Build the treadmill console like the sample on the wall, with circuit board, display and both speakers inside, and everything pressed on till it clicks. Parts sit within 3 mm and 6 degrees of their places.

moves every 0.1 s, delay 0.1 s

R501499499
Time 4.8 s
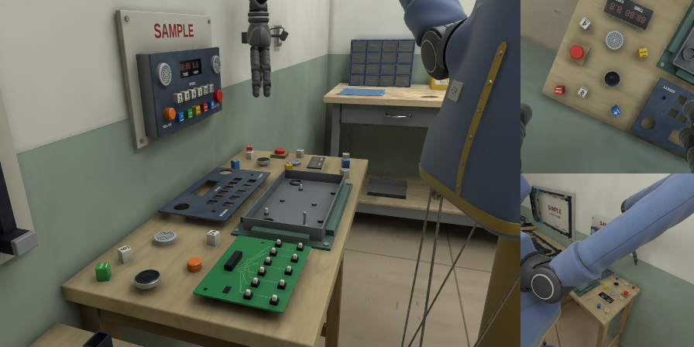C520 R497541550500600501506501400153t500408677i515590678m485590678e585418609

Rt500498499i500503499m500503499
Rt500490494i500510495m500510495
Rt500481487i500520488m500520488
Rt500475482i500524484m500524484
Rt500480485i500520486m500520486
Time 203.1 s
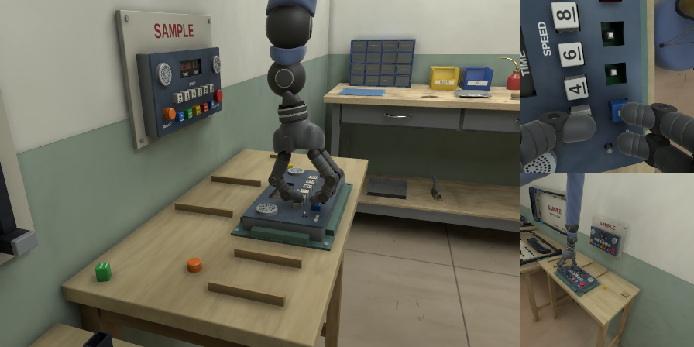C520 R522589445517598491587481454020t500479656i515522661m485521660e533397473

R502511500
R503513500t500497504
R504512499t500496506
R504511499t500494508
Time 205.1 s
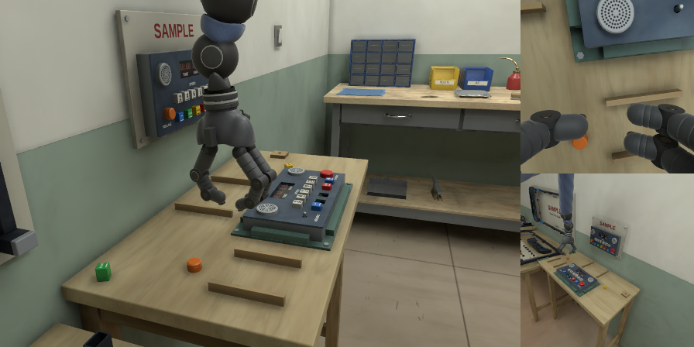C520 R481577415506600498587494452035t500471659i515527660m485527660e530395453

R460511470502501505500e484527469
R474527481501501504500e482535476
R490540493e481541486
R499535500e485534493
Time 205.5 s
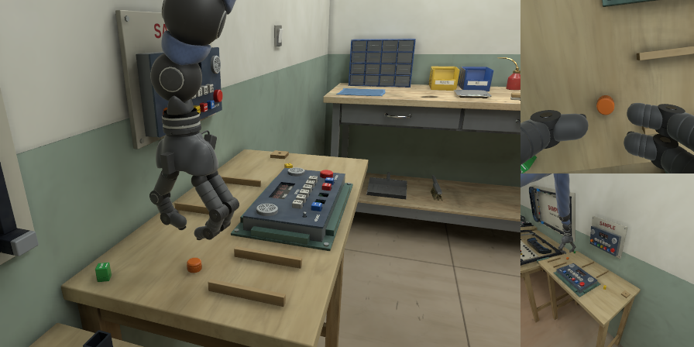C520 R466589404501600501587499451035t500471659i515527660m485527660e522409438

R502523501e490524496
R503510501
hold
hold
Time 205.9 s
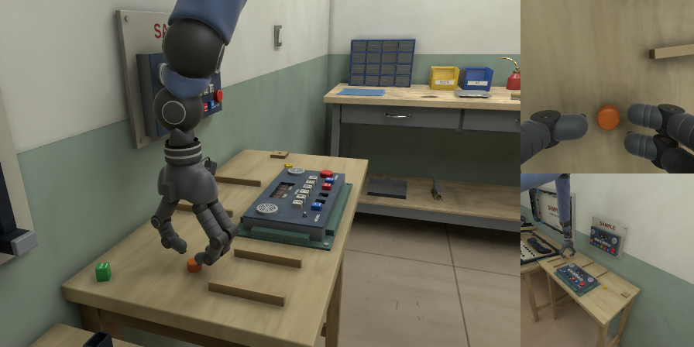C520 R466595404500600500587500451035t500471659i515527660m485527660e519414437

hold
R501503498
R501508496
R501508497
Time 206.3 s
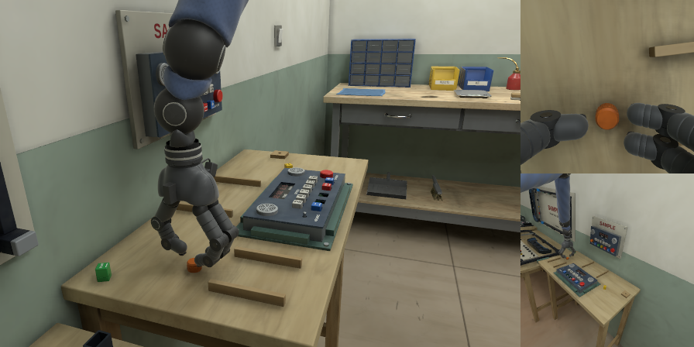C520 R466597403500600500587500451035t500471659i515527660m485527660e519416436

R501506499
hold
R502500501
hold
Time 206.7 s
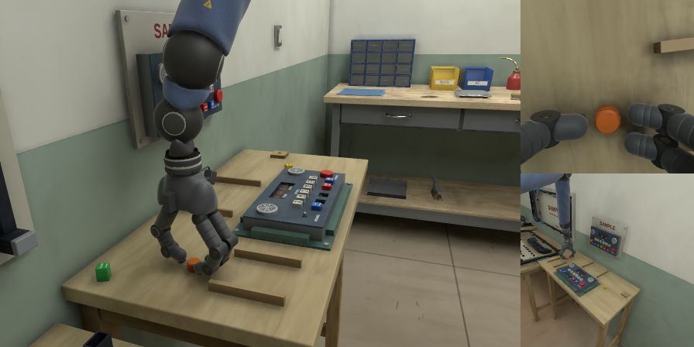C520 R466600403500600500587500451035t500471659i515527660m485527660e518418436

hold
Rt500503500i500496500m500496500
Ri500495500m500495500
Rt500503500m500495500
Rt500504500i500495500m500495500
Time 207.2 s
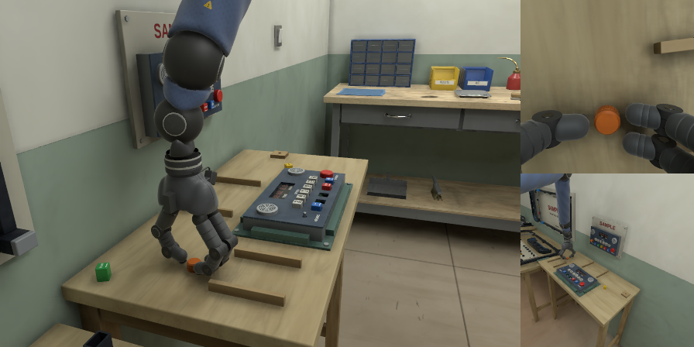C520 R466600403500600500587500451029t500473659i515524660m485524660e518418436

Ri500495500m500495500
Rt500504500i500495500m500495500
Rt500504500i500495500m500495500
Rt500504500i500495500m500495500
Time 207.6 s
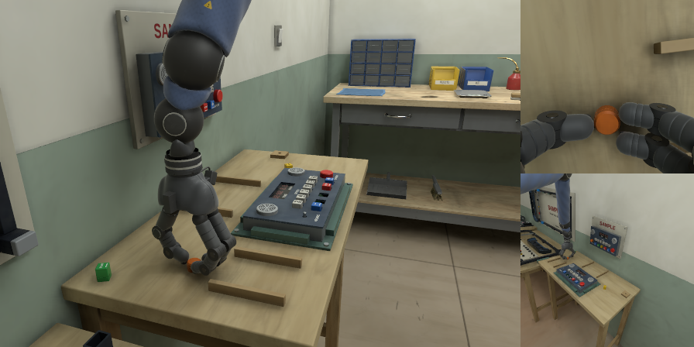C520 R466600403500600500587500451020t500477659i515519660m485518660e518418436

Rt500504499i500495500m500495500
Rt500499499i500501500m500495500
Ri500500499m500495500
Rt500501499i500498499m500500499
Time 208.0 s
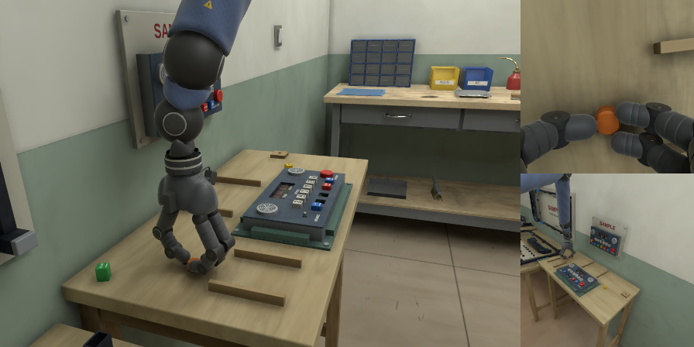C520 R466600403500600500587500451015t500478659i515517661m485513660e518418436

Rt500505499i500496499m500499499
Ri500496499
Rm500498499
Rt500504498i500495498m500497498
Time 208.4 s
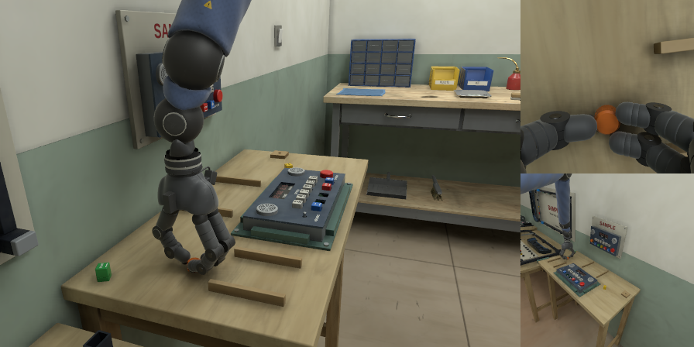C520 R466600403500600500587500451014t500479659i515517661m485513660e518418436

Rt500505498i500494497
Rm500496498
Rt500506497i500493497
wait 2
Rt500507496i500492496m500495497
hold
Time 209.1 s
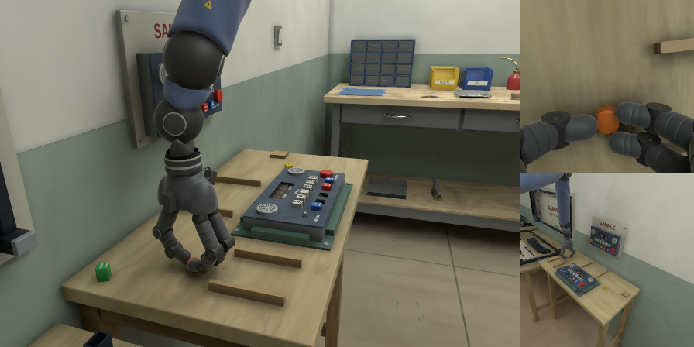C520 R466600403500600500587500451013t500479659i515517661m485513660e518418436

hold
R502489500t500508496i500491495m500494497
R504477502
R512465506e510475510
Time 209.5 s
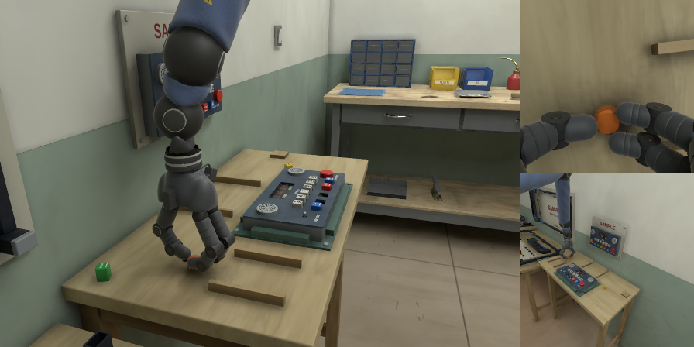C520 R467595403500600500587500451013t500479659i515517661m485512660e519414437

R522459512500501500500t500509495i500490495e514468515
R535467520t500510495m500494497e514471522
R546480528500502500500t500511494i500489494m500493496e513477526
R550491531500503500500t500512494i500487494m500492496e510485525
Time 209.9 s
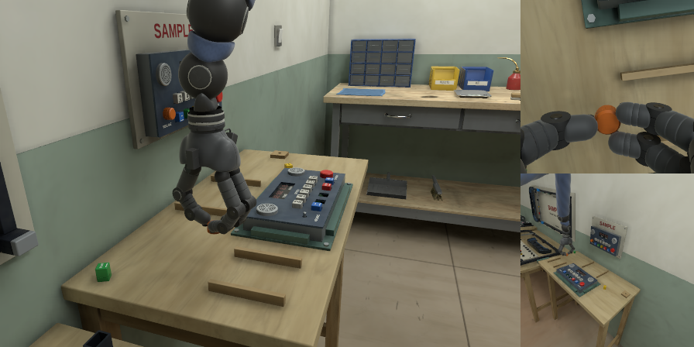C520 R481582412499600499586500449013t500479659i515517661m485512660e527399448

R551497531501502499500m500491496e508490524
R553499532501502499500t500513494i500486493e508492522
R553499531500502499500e508492520
R550499529500502499500e507494518
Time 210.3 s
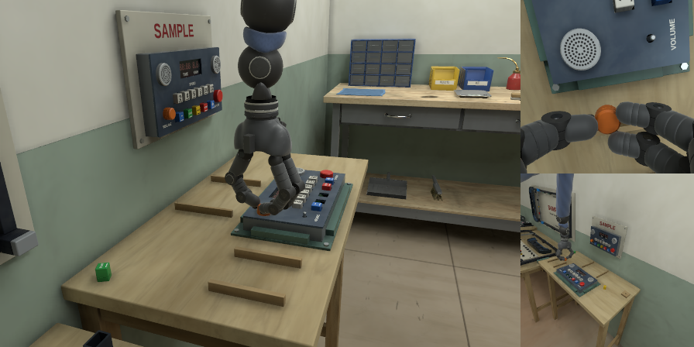C520 R503581426499600499584500446013t500480659i515517661m485512660e532392458

R546501528501502499500e505498515
R534504521e501503511
R521505512500501500500e497507507
R511504505
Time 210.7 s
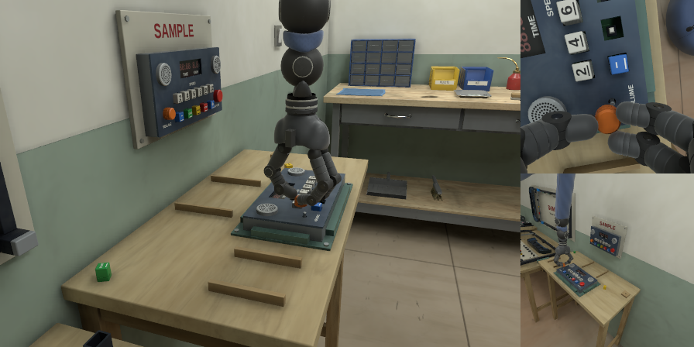C520 R519583435499600500583500444013t500480659i515517661m485512660e534391463

hold
R501498501501500499500
hold
hold
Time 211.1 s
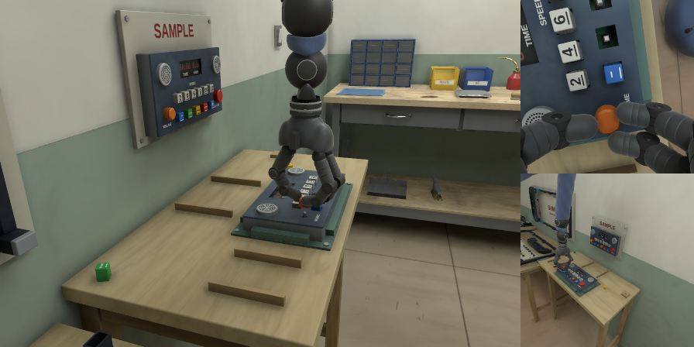C520 R519584436500600500583500444012t500480659i515517661m485512660e534391463

R501502499
R501506498500500501500
R501507498
R501505499
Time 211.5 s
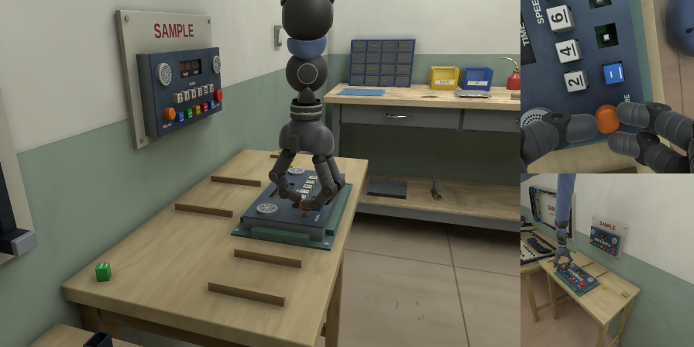C520 R519586435500600501583501444012t500480659i515517661m485512660e533393463

R501506500
R502509500
R502510500
R502509501
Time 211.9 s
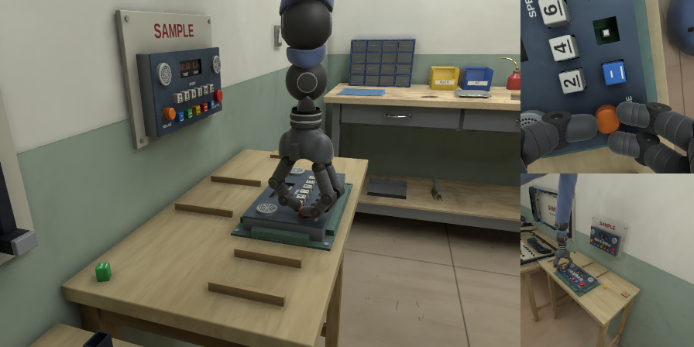C520 R519589435499600501583501444013t500480659i515517661m485512660e530397464

R502509501t500513493i500487494m500491495
hold
R501508501
hold
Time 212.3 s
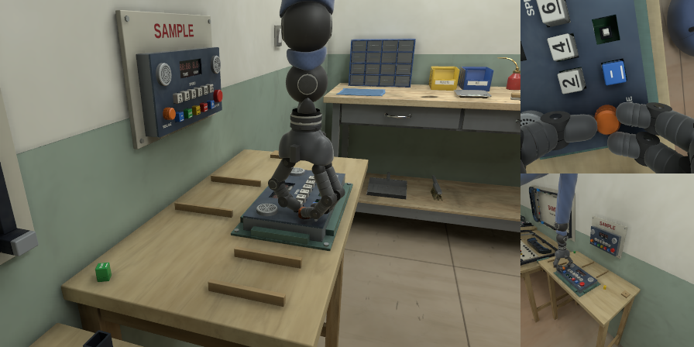C520 R519590435499600501583501444013t500479658i515517660m485511659e530398464

R502506501t500510496i500490497m500494497
R502501501t500503499i500496499m500498499e498504498
R502496501t500499500i500501500m500501500
R502496501t500497500i500502500m500502500
R502495501t500496500i500503500m500503500
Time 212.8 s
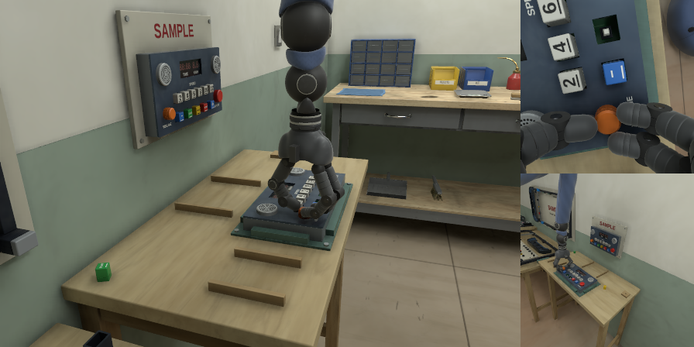C520 R519590435500600501583501444014t500479658i515518661m485512660e530397463

R503489500t500495500i500504500m500504500
R503484500t500494500i500507499m500514499
R502481500t500497500m500515499
R501483500i500504500m500510501
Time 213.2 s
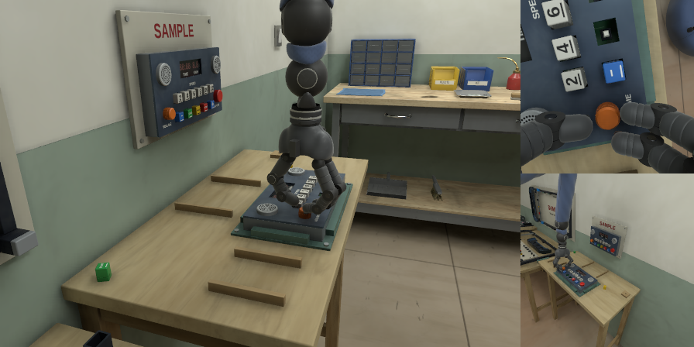C520 R519585435499600501583501444027t500473658i515523660m485520659e533392463

R501490500m500503501
hold
hold
R501499500
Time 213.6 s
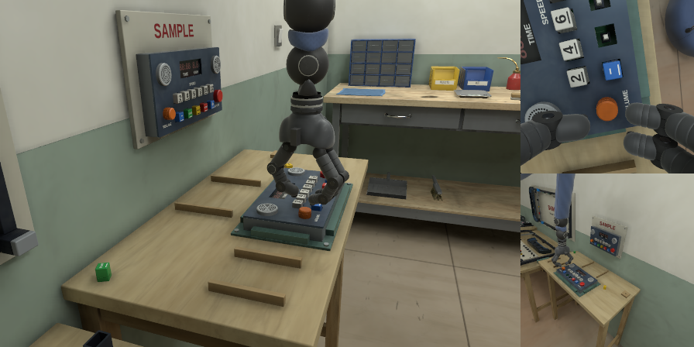C520 R519582435499600500583501444032t500473658i515526660m485527660e534390463

R500498499t500505501i500496500m500496500
R494495497500503500500t500503500i500498500m500498500
R484492493500506500500t500506498i500496498m500496498e499501496
R468494487500510500500t500500499i500499500m500499500e495506495
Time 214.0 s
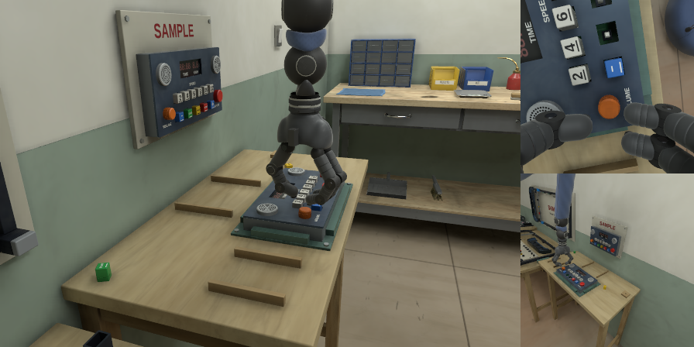C520 R516581434500600500581501441026t500476658i515524660m485524660e535389462

R454497481500515500500t500504498i500496498m500496498e491514498
R446499479500518500500t500500502i500499501m500498501e488520499
R442498477499519500500t500502500i500498500m500498500e486523498
R442498476499519501500t500498501i500501501m500501501e485525496
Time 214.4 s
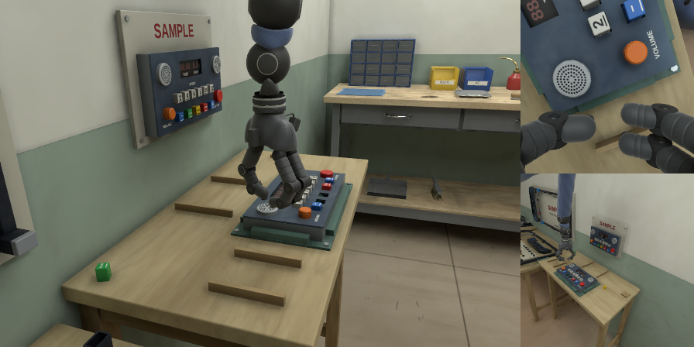C520 R495580425500600500565500424021t500478658i515521659m485521659e531396461

R442498477499519501500t500499501i500500501m500500501e484528494
R443498477499519500500e484529492
R443498477499519500500e483531487
R442498477499519501500e483532482
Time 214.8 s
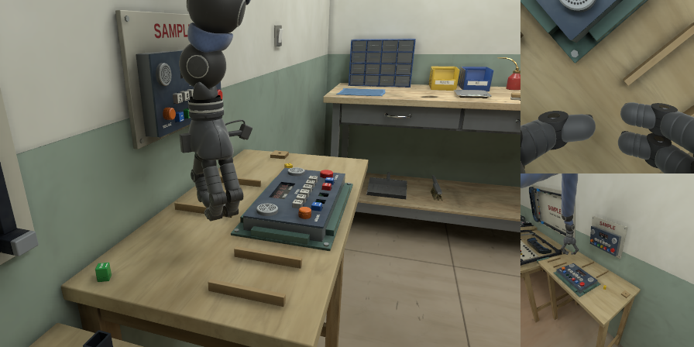C520 R468580415501600498540498408022t500477659i515522660m485522660e524407456

R443498478499519501500
R447499479499517501500e484537482
R451500481500516501500e485537479
R457506484500514501500e486537474
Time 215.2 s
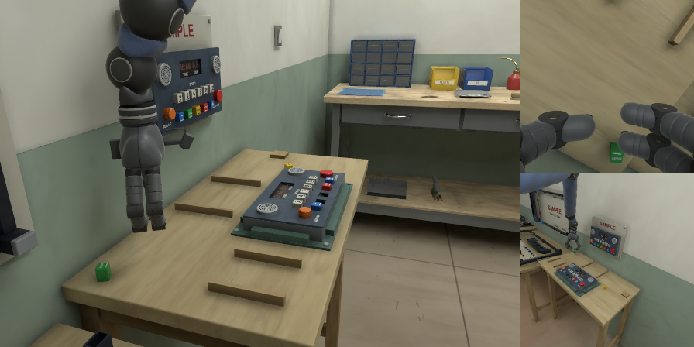C520 R446580406501600497516497401022t500477659i515522660m485521660e520416450

R466515487499511501500e487535466
R473522490499510501500e490533463
R483523493499506501500e491533472
R493521497499502501500
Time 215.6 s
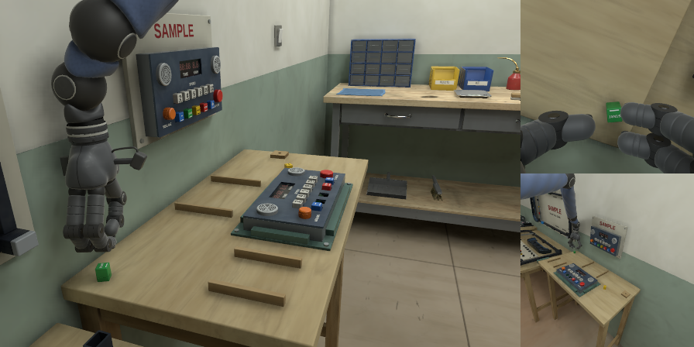C520 R429587399501600497496497400022t500477659i515522660m485521660e515429437

R499512500
R502503501
hold
R502498500500500501500
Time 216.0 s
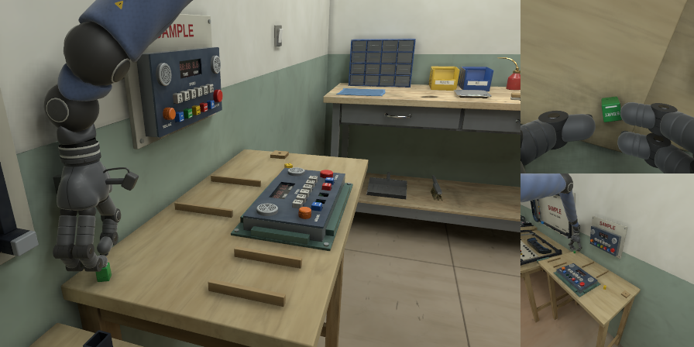C520 R427594398500600496495496400022t500477659i515522660m485521660e513435434

R502498500
hold
R500499498500499500500
R499500496
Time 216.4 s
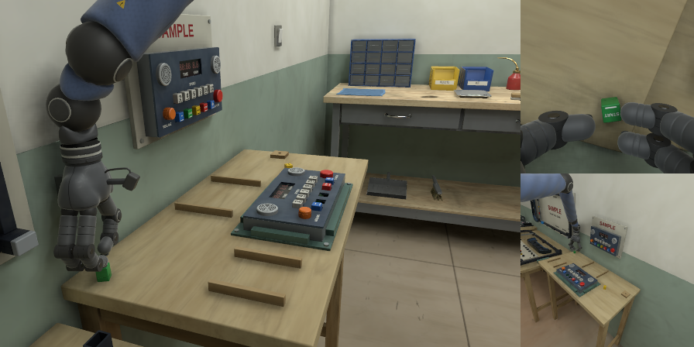C520 R427594398500600496495496400022t500477659i515522660m485521660e513435433

R499502497500499500500e499510483
R501503499e500506477
Re499507483
hold
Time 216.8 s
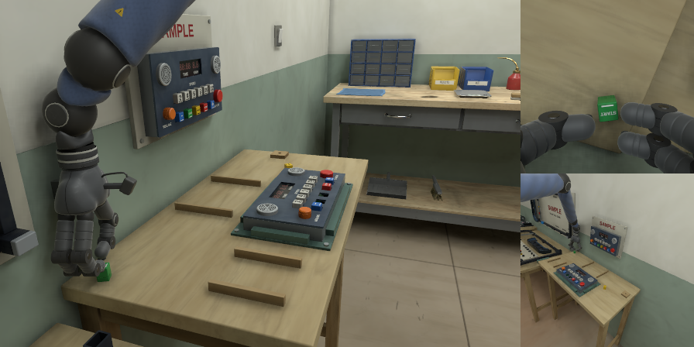C520 R426595397500600497496497400022t500477659i515522660m485521660e514435427

hold
hold
Rt500505500i500495500m500495500
hold
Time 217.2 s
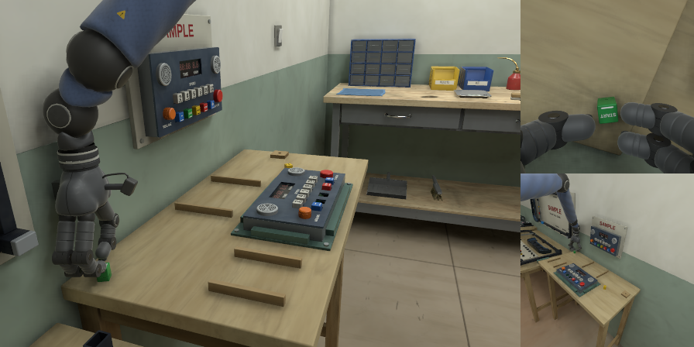C520 R426595397500600496496496400022t500477659i515521660m485521660e514435427

Rt500505500i500494500m500494500
Rt500504500i500495500m500496500
Rt500499500i500499500m500499500
Rt500501499i500498499m500498499
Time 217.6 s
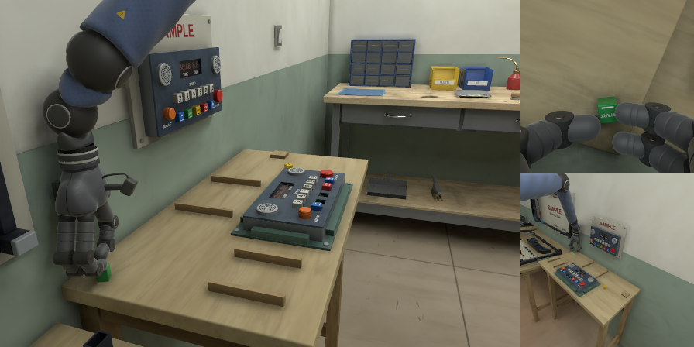C520 R426595397500600496496496400010t500483659i515515661m485515660e514435427

Rt500501500m500499500
Rt500501499i500498499m500498499
Rt500502499i500497499m500497499
Rt500501500i500500501m500499500
hold
Ri500501501m500501501
hold
Rm500501500
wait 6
R501495500
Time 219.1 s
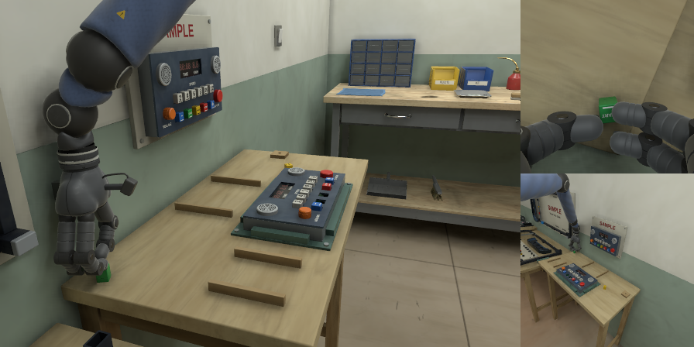C520 R426595397500600496496496400007t500484659i515513660m485514660e514435427

R501491501500500501500
R502488501
R502487500
R502491500
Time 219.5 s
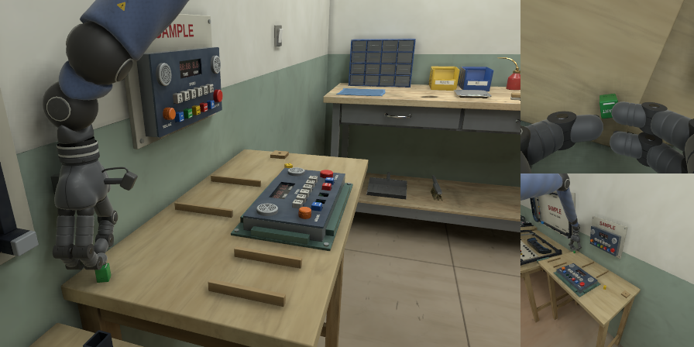C520 R426592397499600496496496400007t500484659i515513660m485514660e514431428

hold
R501498500
hold
Rt500496500i500505500m500504500
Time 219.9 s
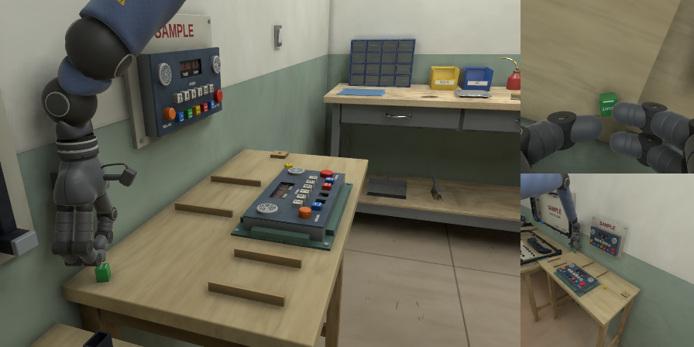C520 R426591397499600496496496400007t500484659i515513660m485514660e514431428

Rt500493500i500508500m500508500
Rm500507500
hold
hold
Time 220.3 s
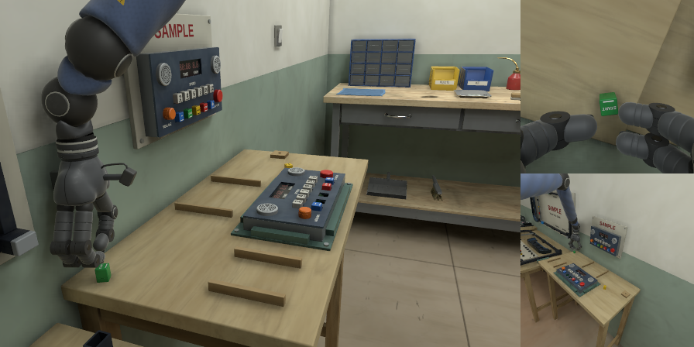C520 R426591397499600496496496400021t500478659i515521660m485521660e514431428

Rt500499500
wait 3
R502496500
hold
R501496500
